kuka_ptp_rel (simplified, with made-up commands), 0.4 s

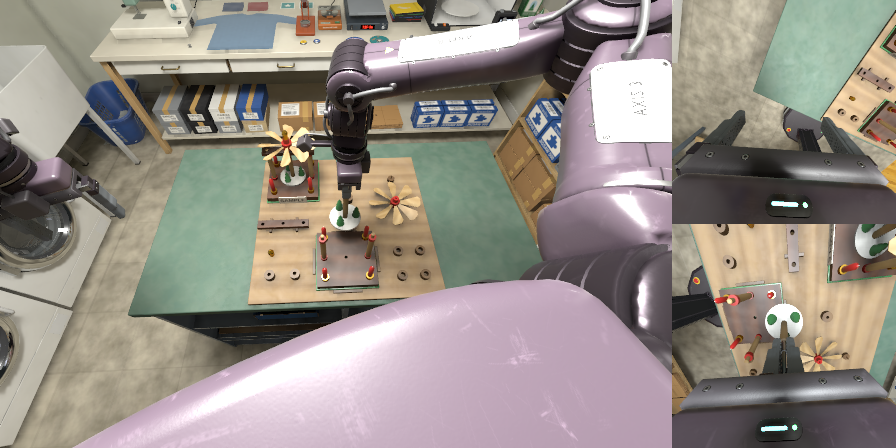R joints 106 44 -116 104 -73 8 80, 476 -207 227, 0 0 -100, 93 -36 0, 7. L joints 125 42 -131 90 -75 25 132, 532 293 322, 0 0 -100, 0 -100 0, 110. Torso joints 897. Base. Head -23 59. Camera 120 -27 733, 48 -21 -86, -39 -92 0

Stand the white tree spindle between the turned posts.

R: PTP_REL {A1 -2.49, A2 1.55, A3 -0.71, A4 13.32, A5 2.24, A6 -6.94, A7 11.11}
R: GRIP(0.0)
L: PTP_REL {A1 -0.35, A2 -0.18, A3 -0.05, A4 -0.28, A5 0.24, A6 -0.05, A7 -0.02}
SET_torso({t1 1.8})
